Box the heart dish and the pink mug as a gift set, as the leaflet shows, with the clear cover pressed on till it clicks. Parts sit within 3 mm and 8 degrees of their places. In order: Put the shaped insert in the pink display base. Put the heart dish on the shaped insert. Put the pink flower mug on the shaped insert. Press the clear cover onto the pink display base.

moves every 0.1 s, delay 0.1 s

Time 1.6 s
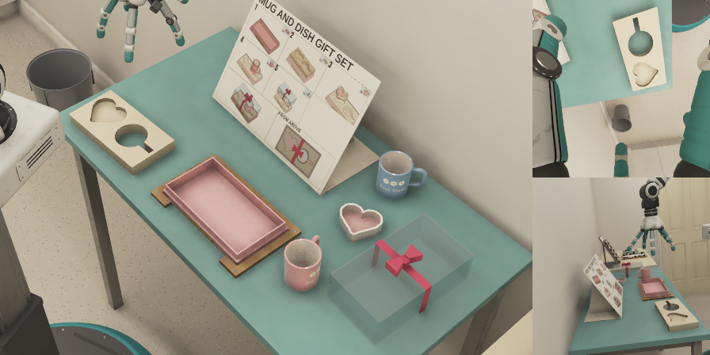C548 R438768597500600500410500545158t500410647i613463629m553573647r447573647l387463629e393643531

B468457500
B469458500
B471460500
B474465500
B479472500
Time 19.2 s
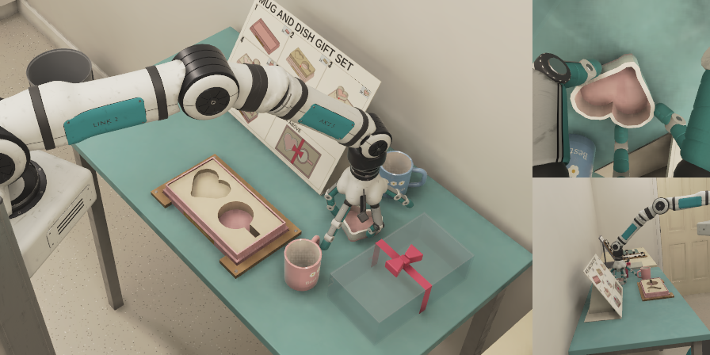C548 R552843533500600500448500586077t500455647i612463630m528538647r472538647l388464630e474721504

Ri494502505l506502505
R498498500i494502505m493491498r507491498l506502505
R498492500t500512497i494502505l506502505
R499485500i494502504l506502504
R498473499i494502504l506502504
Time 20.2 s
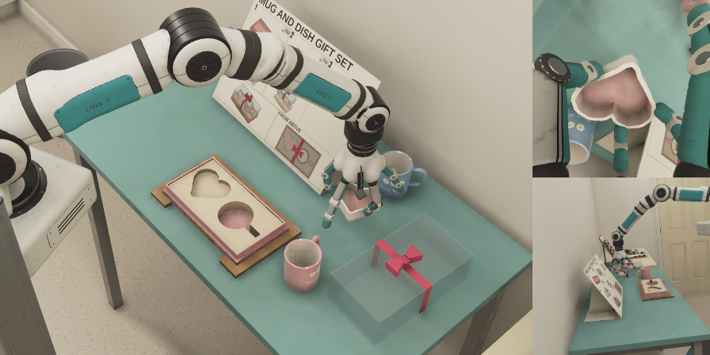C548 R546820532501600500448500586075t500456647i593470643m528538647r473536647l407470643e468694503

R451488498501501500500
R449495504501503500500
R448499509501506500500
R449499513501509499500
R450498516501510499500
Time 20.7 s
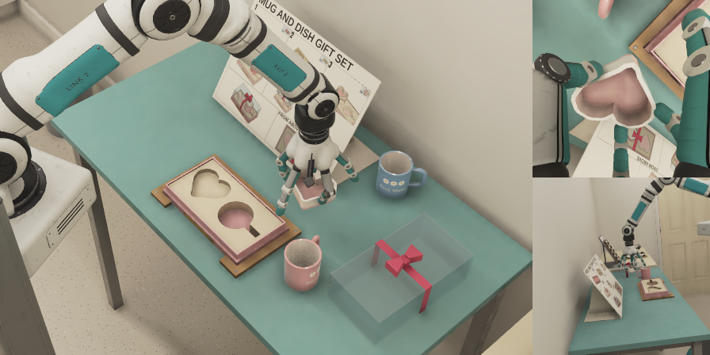C548 R519817535502600502454499589075t500456647i591471645m528538647r473537647l409471645e456675506

R451498517501510499500
R451499518501510500500r509494497
R452500519502510500500
R453502520502510500500
R453504520501510500500
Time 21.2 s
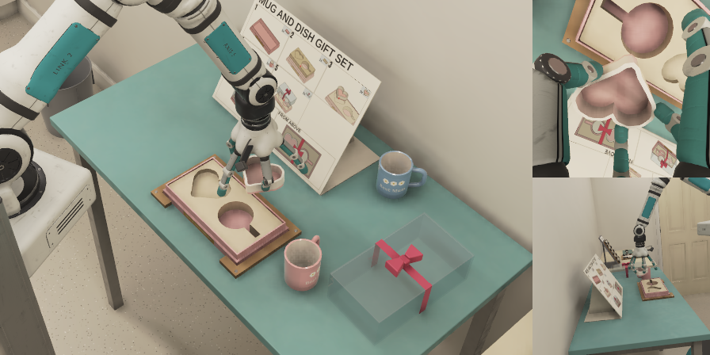C548 R490817547505600504475498597075t500456647i591471645m529538647r473537646l409471645e444667513

R454510520501510500500
R457516518502509500500m489491497
R466522514501507501500
R477526509501504501500
R488522504501502500500
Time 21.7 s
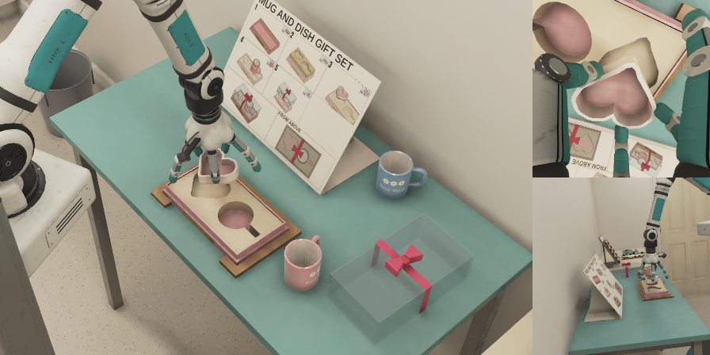C548 R470827556505600504489496599075t500456647i591471645m528538647r473537646l409471645e439671524

R496515501
R499507499
hold
Rr510494498
hold
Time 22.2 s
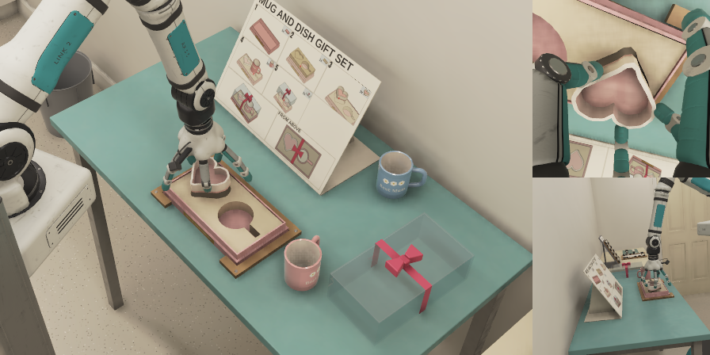C548 R468832557506600505490496599076t500456647i591471645m528538647r473537646l409471645e440674526

hold
hold
hold
R501499499
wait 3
R500502497500501501500
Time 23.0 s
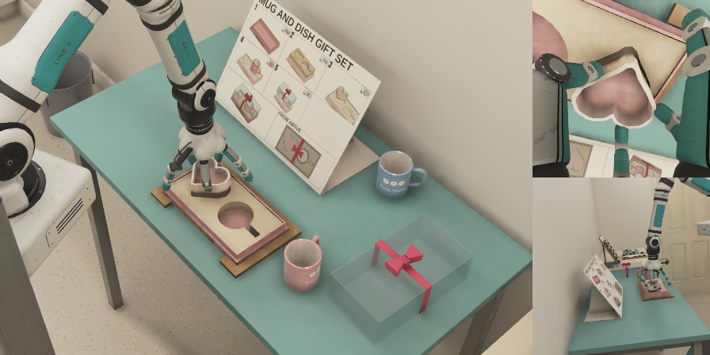C548 R469832557506600505490496599076t500456647i591471645m528538647r473538647l409471645e440674526

R500505496500503501500t500510497m488491496
R500505497
R500504498
R499503498
R497502497
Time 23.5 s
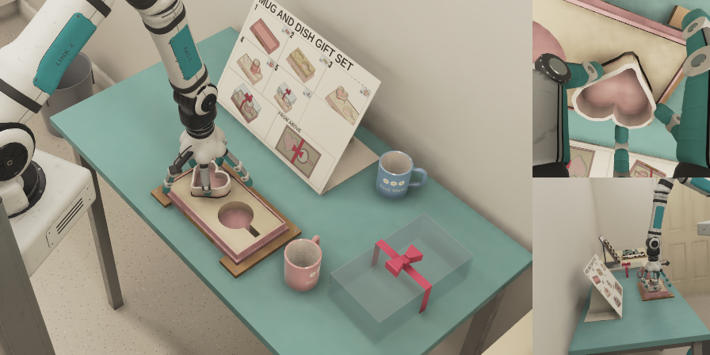C548 R469835556505600504493496600076t500457646i591471645m528539646r473538647l409471645e441677527

R497501497499500501500
R498501498498500503500
R500502499498500504500
R502502500497500504500
R502502501
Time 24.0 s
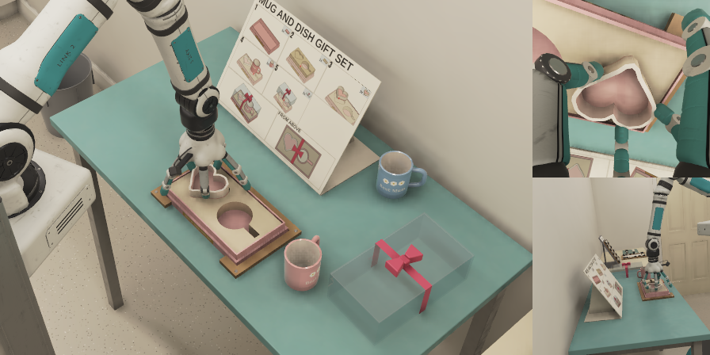C548 R468836555500600501493499600076t500457646i591471645m528539646r473538647l409471645e443679528

R502503501m488491497r511494498
R501503500
R501502500
R500501500
hold
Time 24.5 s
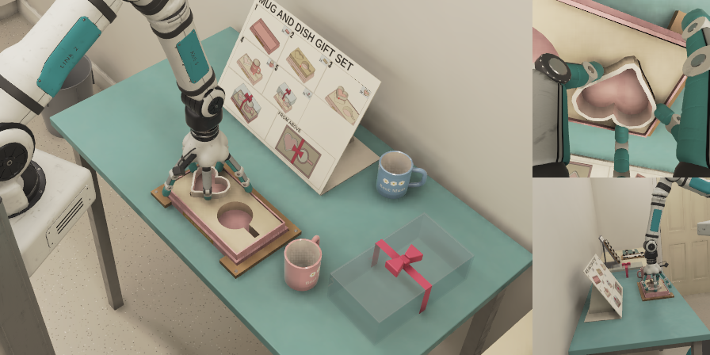C548 R469838556499600500493500600076t500457646i591471645m528539646r473538647l409471645e443681528

hold
R500500499t500507499m491493498r508495498
Rt500502499m497498499r503498499
Rt500499500m500501500r500501500
hold
Rt500499500m500501500r500501500
Rm500501500r500501500
Rt500497500m501503500r498503500
Rt500494500i507498496m503505500r497505500l495498497
Ri513496492m502504500r497503500l485495490
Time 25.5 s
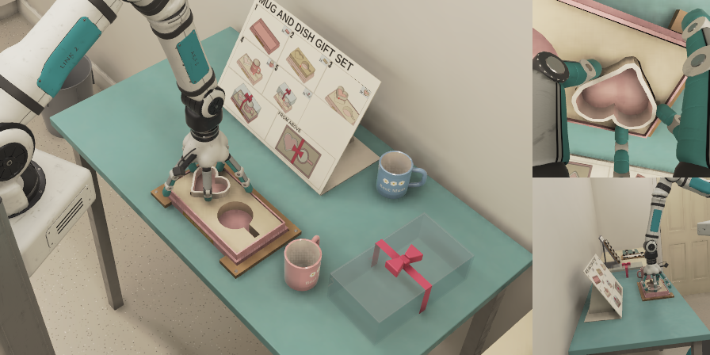C548 R469838556499600500493500600084t500452646i592471644m530542646r471541647l409471645e444681528

Rt500496500i513496492m502502500r499501500l484495490
R500498499i512496491l487495491
R500493499i510496491l491497492
R499487499i508497493l494498495
R500481499i506498495m499499500
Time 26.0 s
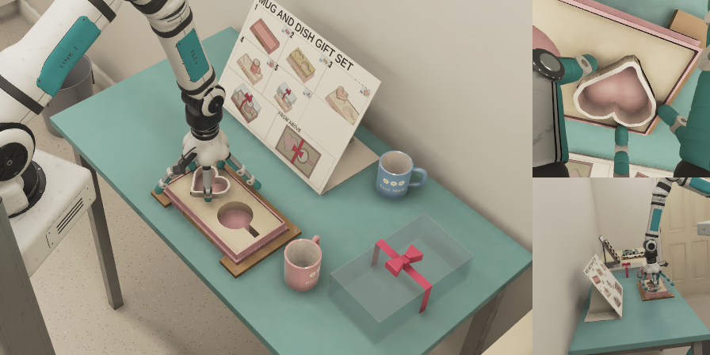C548 R469835556499600500493500600090t500448646i610464632m532544646r470542647l391465633e443678527

R501476498500499500500m499498500
R507471492500496500500l496499496
R514469484500490500500m499499500l497499497
R523473473500482500500
R530480465500474500500
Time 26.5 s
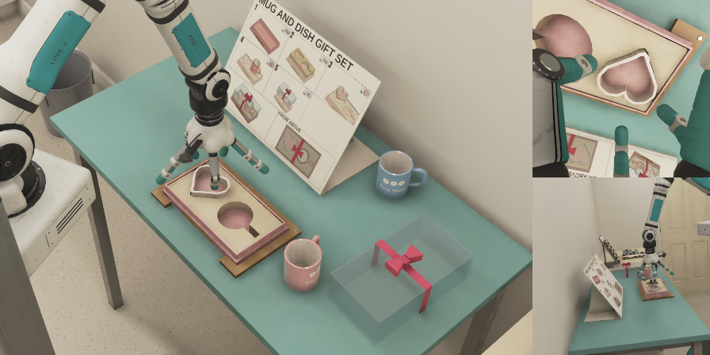C548 R475821549500600501477499597088t500448646i613463629m531542647r470542647l389464631e441667517

R534488461500470500500
R536494460500468500500
R536497459500468500500
R535499459500468499500
R535499459499468499500
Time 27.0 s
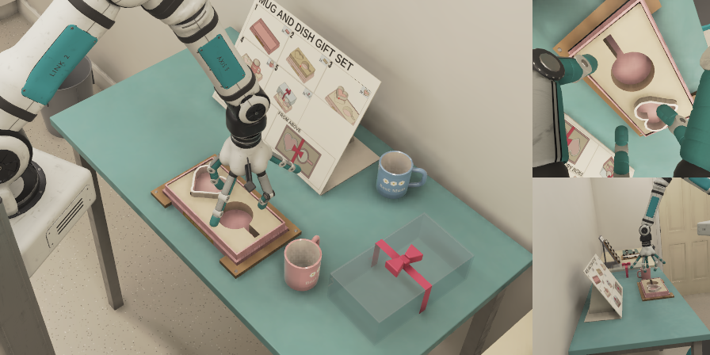C548 R497817524499600501421499562088t500448646i613464629m531542647r470542647l389464631e449667503

R535499459499468499500
R536500459500469499500
R534502460500470499500
R531503463500477499500
R527503469499486499500
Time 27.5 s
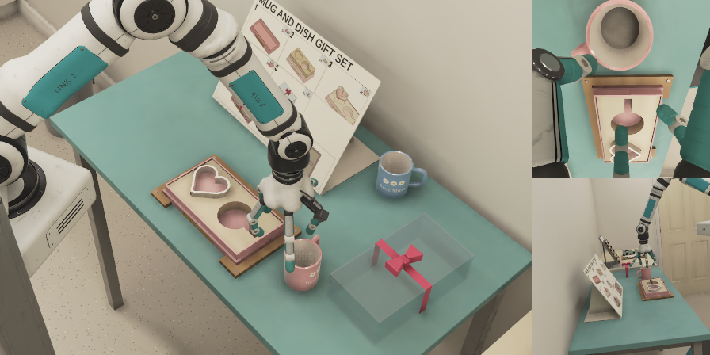C548 R516819503499600501401499515088t500448646i613464629m531542647r470542647l389464631e459672490

R519504478499493499500
R510505487
R503503494
hold
hold
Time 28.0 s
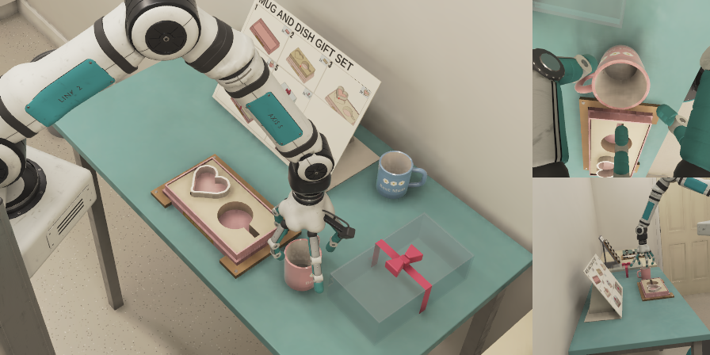C548 R520821498500600500401500511088t500448646i613464629m531542647r470542647l389464631e462675487

hold
hold
hold
R498498500
hold
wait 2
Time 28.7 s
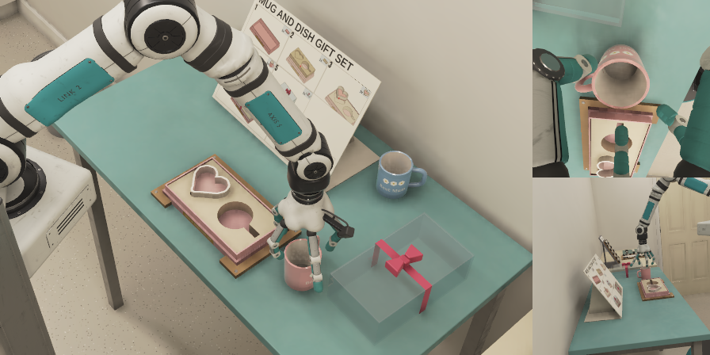C548 R520820498500600500401500511088t500448646i613464629m531542647r470542647l389464631e462675487

R499503500
R499507500500499500500
R499511500
R499515500
R499516499
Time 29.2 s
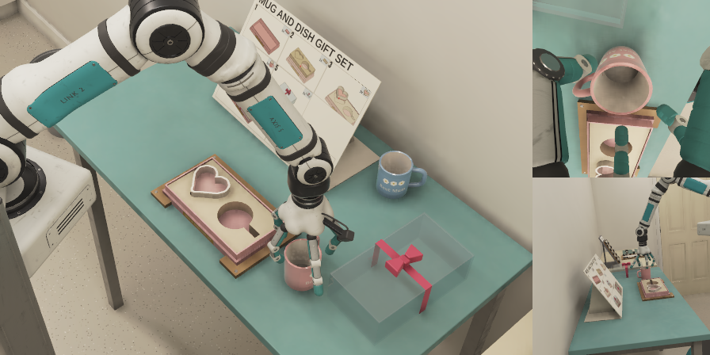C548 R520827498500600500401500510088t500448646i613464629m531542647r470542647l389464631e464678487

R499514499t500502500m499499500r501498500
R499511499t500505500m497496500r503495500
R499507500t500508500m495493500r505493500
R498503500t500510500m494491500r506491500
Rt500507500m496494500r502497500
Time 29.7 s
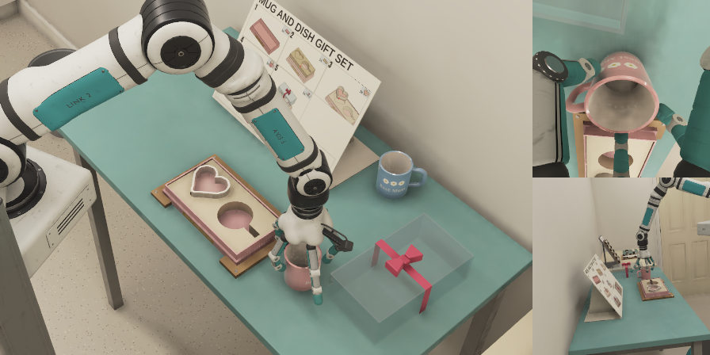C548 R520831498500600500401500510073t500456647i613464629m527537647r474536647l389464631e466682488

Rt500504499i499500501m498497499r503496499l499500499
Rt500510497i495501504m495494498r506492497l502501502
Rt500516494i494502505m492489496r509488495l505502504
Rt500516494i494502505l507502506
R499498499t500517495i494502505m491488496r509487496l507502505
R499497499i494502505l504501503
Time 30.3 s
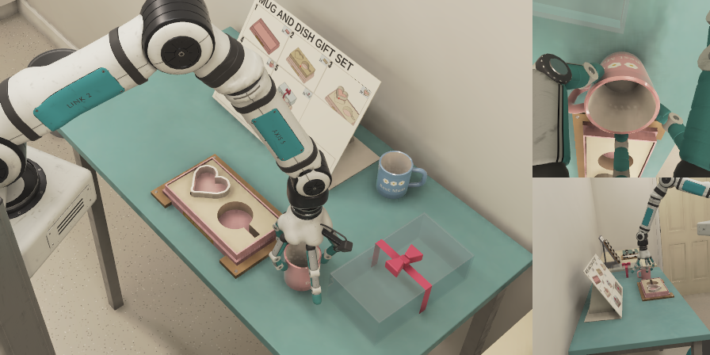C548 R520832498500600500401500510069t500458646i607465634m525535646r475535646l396466637e466683488

R499491500i494502504l503501502
R498484501500502500500i494502504l505501503
R494475504500510500500i494502504l504501502
R490468508500518500500i493502504l504501502
R486471513500526500500i493502504l504501502
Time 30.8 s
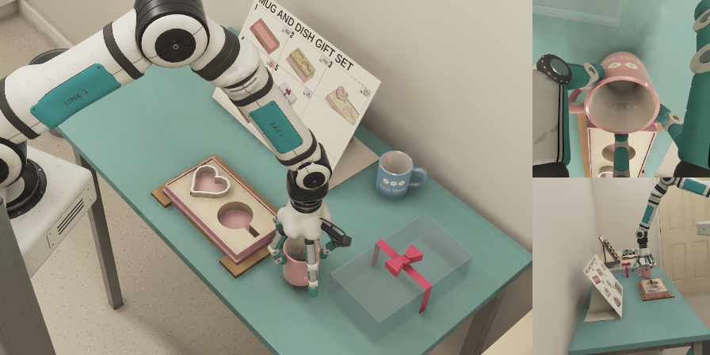C548 R519824499500600500402500521069t500458646i598468641m525535646r475535647l403468641e461675488

R483479516500531500500l505502503
R481485518500533500500i496502502l505502503
R479489519500533500500
R478493519501533500500
R479495519501533500500i498500501
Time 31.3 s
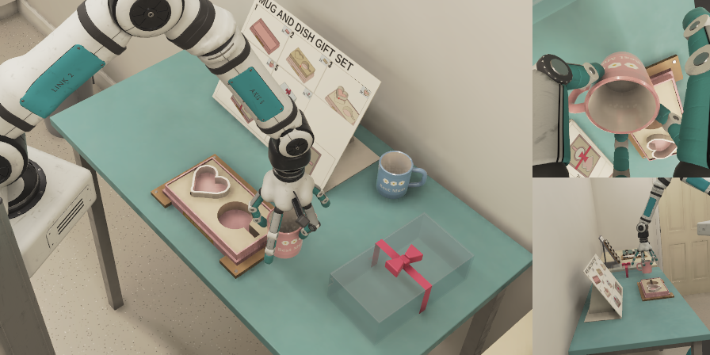C548 R509815509500600500431500573069t500458646i591471644m525535646r475535647l408470644e454667493

R479496520500534500500
R479497520500534500500
R478499520500533500500
R478499520500533500500
R478500520501533500500
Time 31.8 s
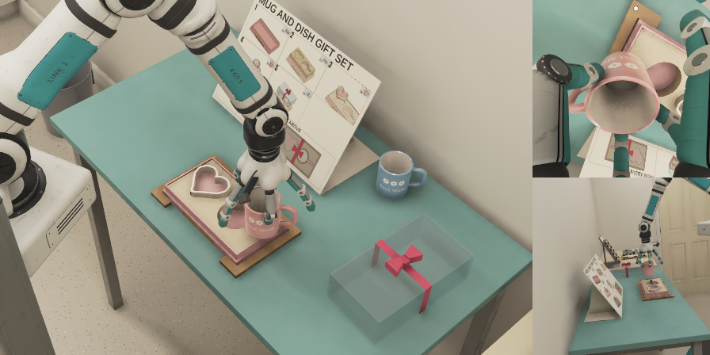C548 R496814522500600499496501600069t500458646i589471645m525535646r475535647l409470645e448664500

R478501520501533500500
R477505520500529501500
R478508521500523500500
R483510515500514500500
R490509507501506500500
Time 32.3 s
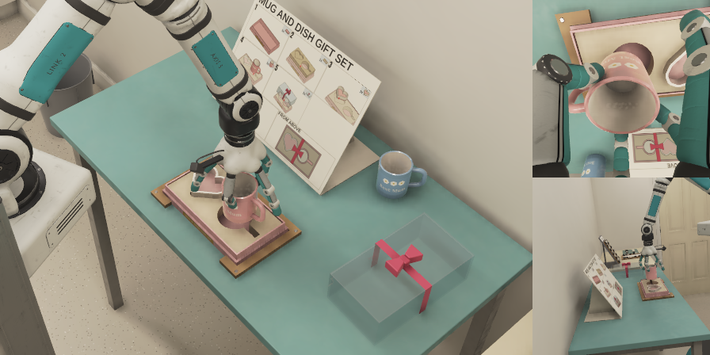C548 R486818533500600499541500591069t500458646i589471645m525535646r475535647l409470645e445665508

R497505502
hold
hold
R499498499
R499499499
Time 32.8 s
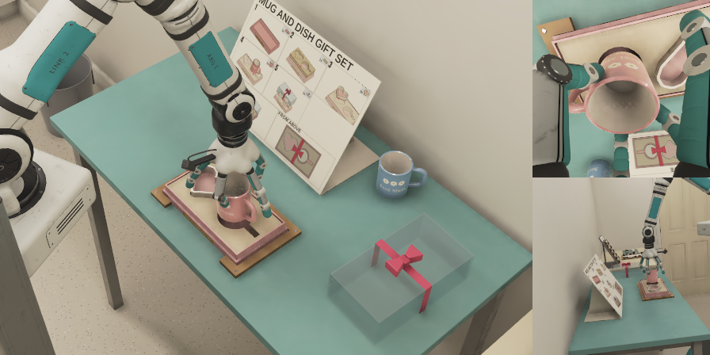C548 R485820534500600500544500590069t500458646i589471645m525535646r475535647l409470645e446666509

R500502499499499500500
R501505498498498500500
R500506499498499500500
R499506499
R499506499
